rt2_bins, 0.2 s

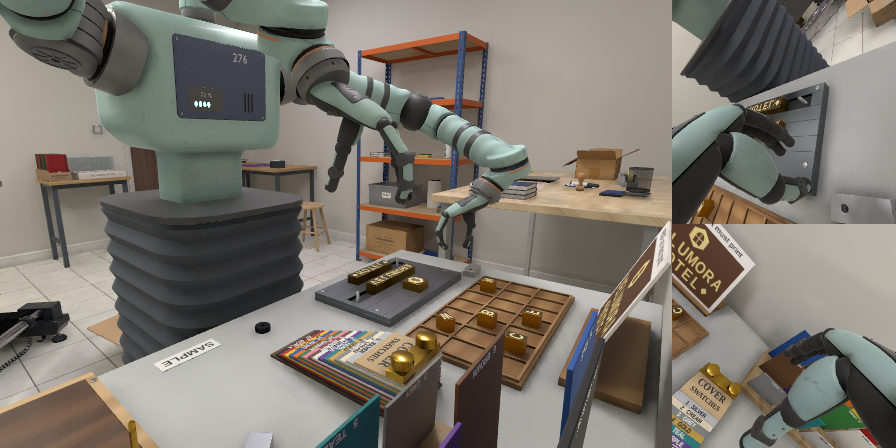R 467 -85 250, 0 0 -100, 100 0 0, 81, tips 13 -10 103, 18 89 104, 3 90 105. L 386 363 75, 0 -1 -100, 71 70 -1, 35, tips 13 -15 104, 20 -63 106, 5 -63 105. Base. Camera 713 -421 303, -64 74 -22, 76 65 0

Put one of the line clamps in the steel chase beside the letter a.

0 128 128 128 128 128 128 0 128 128 128 128 128 128 128 128 128 137 138 128 128 127 73 142 128 128 128 128 128 128 128 128 128 128 128 128
